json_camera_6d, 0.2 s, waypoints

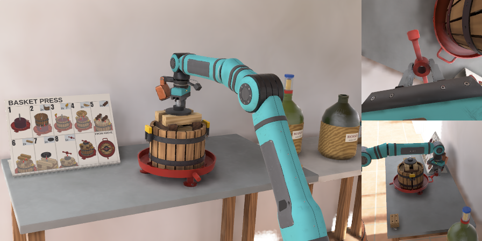R -2 -27 1968, -4 97 26, -37 23 -90, 38. Base. Camera 660, 4 -97 -26
{"arm": {"position": [-0.002, -0.027, 1.968], "rotation": [0.928, 0.128, -0.351, -0.372, 0.227, -0.900], "gripper": 0.038}, "base": [0.000, 0.000, 0.000]}

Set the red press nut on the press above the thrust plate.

{"arm": {"position": [-0.001, -0.056, 1.924], "rotation": [0.987, 0.074, -0.139, -0.154, 0.249, -0.956], "gripper": 0.028}, "base": [0.000, 0.000, 0.000]}
